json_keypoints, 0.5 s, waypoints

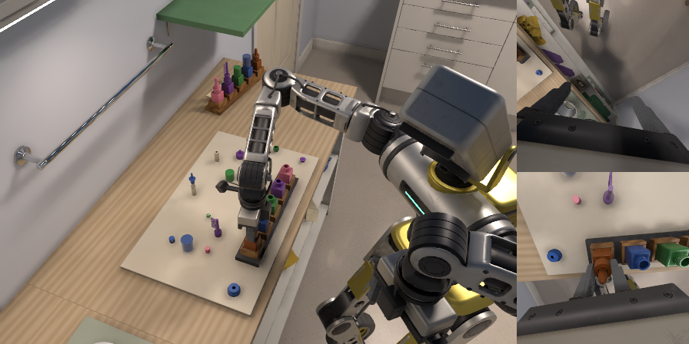R 391 -222 908, 0 0 -100, -56 -83 0, 28. L 329 234 1204, 0 0 -100, 0 100 0, 110. Base. Camera 640 445 1837, -26 -66 -70, -94 35 1
{"right": {"points": [391.1, -221.9, 1028.3, 404.2, -202.1, 908.3, 377.4, -241.7, 908.4]}, "left": {"points": [328.9, 233.8, 1324.2, 329.0, 298.7, 1204.2, 328.9, 168.7, 1204.2]}, "base": [0.0, 0.0, 0.000]}

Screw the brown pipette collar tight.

{"right": {"points": [391.1, -222.0, 1028.3, 411.6, -223.3, 908.2, 369.7, -221.4, 908.4]}, "left": {"points": [329.1, 233.8, 1323.7, 329.1, 298.7, 1203.6, 329.1, 168.7, 1203.7]}, "base": [0.1, 0.0, 0.000]}
